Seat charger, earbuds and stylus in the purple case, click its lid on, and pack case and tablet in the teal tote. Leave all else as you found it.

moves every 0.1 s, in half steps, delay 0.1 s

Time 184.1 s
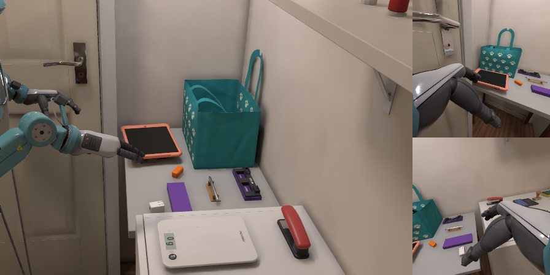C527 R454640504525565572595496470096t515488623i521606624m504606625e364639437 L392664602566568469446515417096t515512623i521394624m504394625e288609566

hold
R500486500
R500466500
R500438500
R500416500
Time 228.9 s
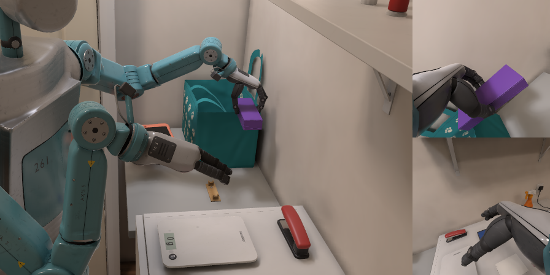C527 R502608437539565565587496451096t515488623i521606624m504606625e445646400 L542636589515599500402515489050t515490624i523425625m506425624e447623591

L499472502
hold
hold
hold
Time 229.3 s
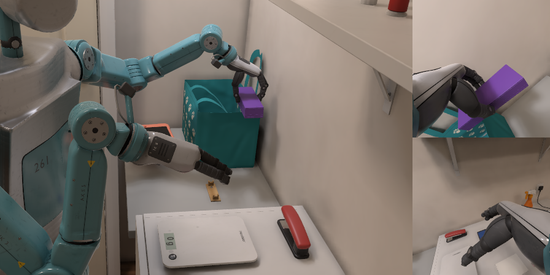C527 R502608437539565565587496451096t515488623i521606624m504606625e445646400 L542631589515599501402515489050t515490624i523425625m506425624e448622592

hold
L499500502
L493498505500498500500 B500502497
L483498511500496500500 B501504492
L474500515500494500500 B501506487
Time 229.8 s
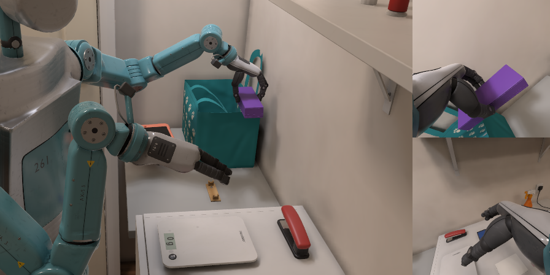C527 R502608437540565565587496450096t515488623i521606624m504606625e445646400 L542631590515599501402515488050t515490624i523425625m506425624e448622592

L468500517500494500500 B501508484
L468498517500494500500 B501509483
L470498518500494500500 B501508484
L475500514499494502500 B501507487
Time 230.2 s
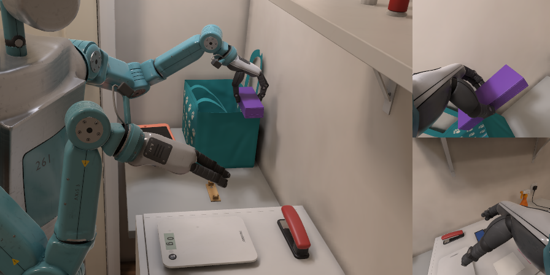C527 R501608435543565563584496446096t515488623i521606624m504606625e442646401 L542631589516599501402516489050t515490624i523425625m506425624e450626593

L482498508 B500504492
hold
L497498501
hold
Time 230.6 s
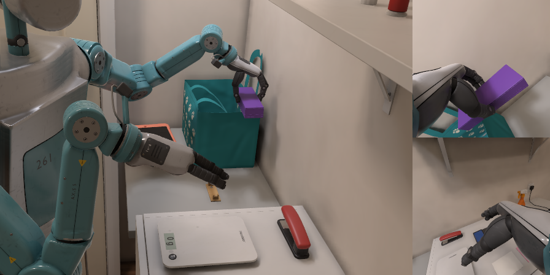C527 R501608434544565562583496445096t515488623i521606624m504606625e441646401 L542631589515599500402515489050t515490624i523425625m506425624e451627593

hold
hold
hold
L496498520
L491498545501498498500
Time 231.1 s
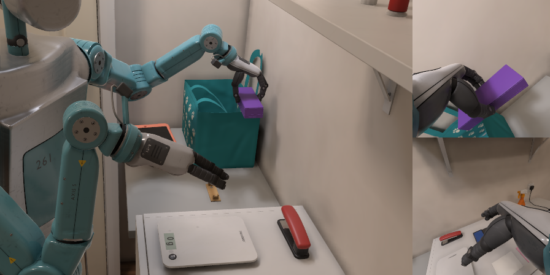C527 R501608434544565562583496445096t515488623i521606624m504606625e441646401 L542631591515599500402515489050t515490624i523425625m506425624e451627593

L488500569t503469495
L485498583501498498500
L484498589501496498500
L485498592502496496500
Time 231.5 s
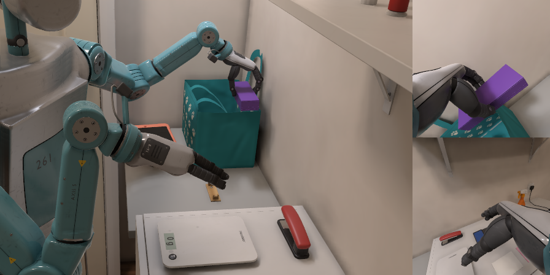C527 R501608434544565562583496445096t515488623i521606624m504606625e441646401 L539631608516599501402516487050t515490624i523425625m506425624e448627594

L485498592502496496500
L485500592
L487508588501498498500
L487518584500496500500
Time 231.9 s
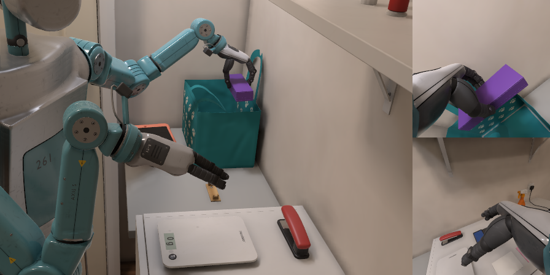C527 R501608434544565562583496445096t515488623i521606624m504606625e441646401 L536632628518598501403518485050t515490624i523425625m506425624e448623596

L491546563500496504500
L498570542501498510500
L503586520500500513500
L505590507499500515500
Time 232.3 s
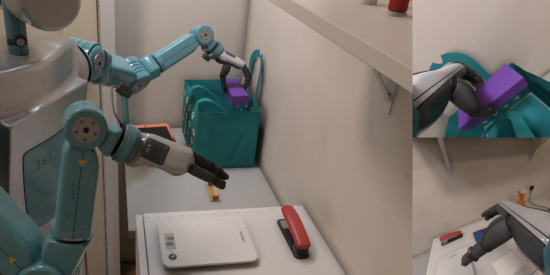C527 R501608434544565562583496445096t515488623i521606624m504606625e441646401 L535646638512599501402512484050t515490624i523425625m506425624e450622596

L506592501499498515500
L504592500500498513500
L503590499498500512500
L498590499498500512500
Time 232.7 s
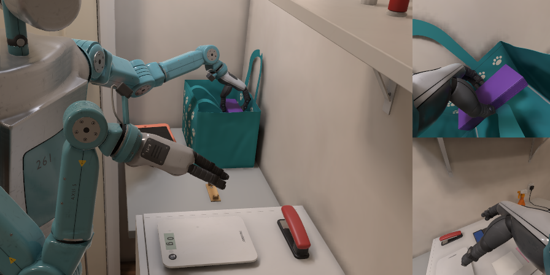C527 R501608434544565562583496445096t515488623i521606624m504606625e441646401 L535666638501600499401501483050t515490624i523425625m506425624e454624593

L488588498500500509500
L478586495499500506500t502468494i499515497m500515496
L464580494
L461574493
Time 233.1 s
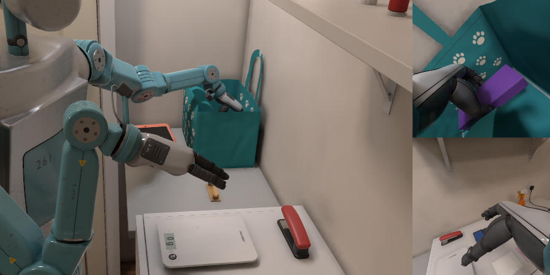C527 R501608434544565562583496445096t515488623i521606624m504606625e441646401 L530685637496600498402496483050t515490624i524425625m506425625e455629590

L469560495
L481546497
L492534498
L496524498
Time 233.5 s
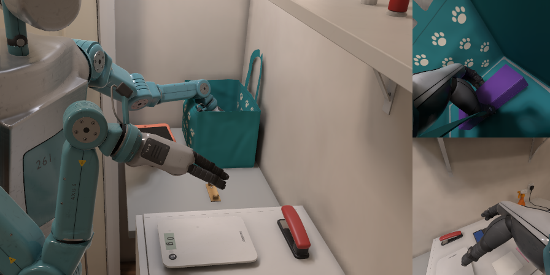C527 R501608434544565562583496445096t515488623i521606624m504606625e441646401 L526696636496600498402496483050t515490624i524425625m506425625e452633588

L498512499
L500502500
hold
hold
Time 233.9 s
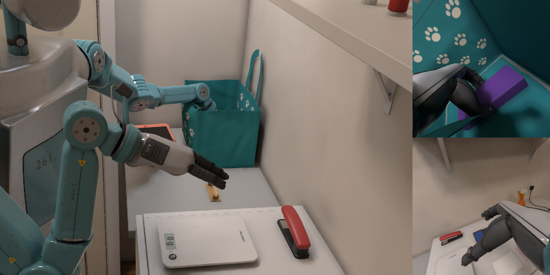C527 R501608434544565562583496445096t515488623i521606624m504606625e441646401 L526698636496600498402496483050t515490624i524425625m506425625e453633588

hold
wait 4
Le509506491
Le516512483
Le518514483
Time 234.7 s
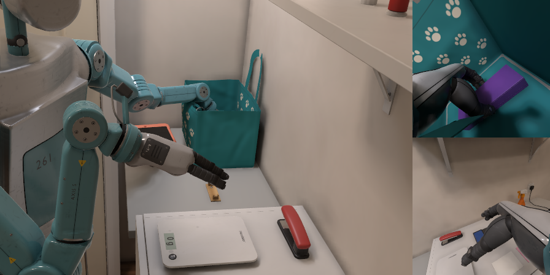C527 R501608434544565562583496445096t515488623i521606624m504606625e441646401 L526698636496600498402496483050t515490624i524425625m506425625e454635586

Le518512483
L500500500t501477497i499511498m500511497e520508484
Lt500493500i500503500m500503500e515502490
L499500502t500501500i500499500m500499500
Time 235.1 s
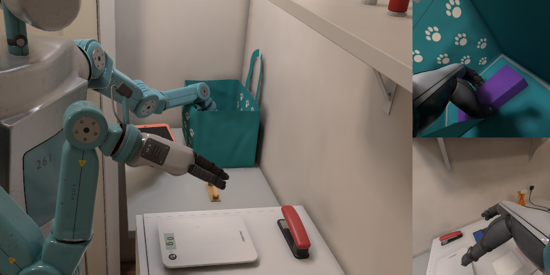C527 R501608434544565562583496445096t515488623i521606624m504606625e441646401 L526698636496600498402496483051t515491624i524425625m506425625e458636583

Lt500501500i500498500
L500498504t500501500i500498500m500498500
L501488503t500501500i500498500m500498500
L502472501t500504500i500492500m500492500
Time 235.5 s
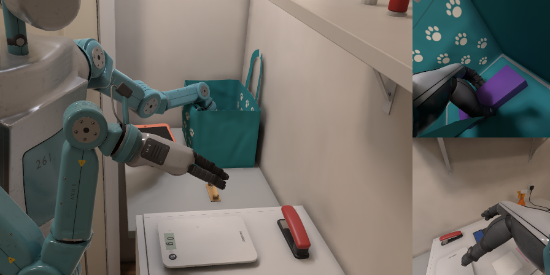C527 R501608434544565562583496445096t515488623i521606624m504606625e441646401 L526698637496600498402496483056t515493624i524423625m506423625e458636583

L504452500t500504500i500491500m500491500
L512434499t500501500
L520416502t500498500
L524402502
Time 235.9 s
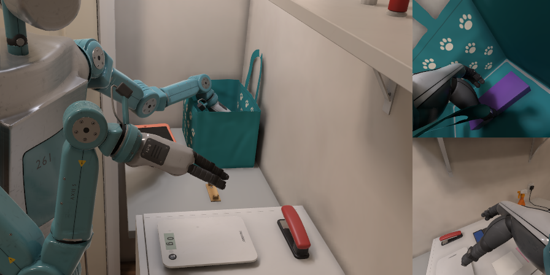C527 R501608434544565562583496445096t515488623i521606624m504606625e441646401 L527686637496600498402496483067t515496624i524414625m506414625e458635584

L518394501t500498500
L509392500
L502392501
L496394500
